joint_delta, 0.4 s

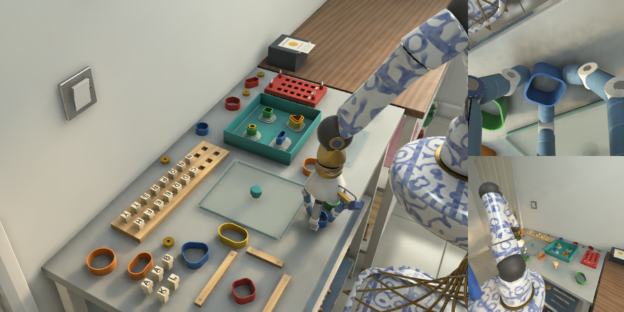R joints -68 34 -25 119 25 33 -8, 330 296 19, 0 0 -100, 83 55 0, 37, tips 0 -26 147, 23 14 147, -23 14 146. Torso joints 561. Base. Camera 129 1099 864, 37 -68 -64, -87 -49 2

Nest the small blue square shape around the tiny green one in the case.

R500498499500499501500484t500503499i495497498m504497498 B500500500
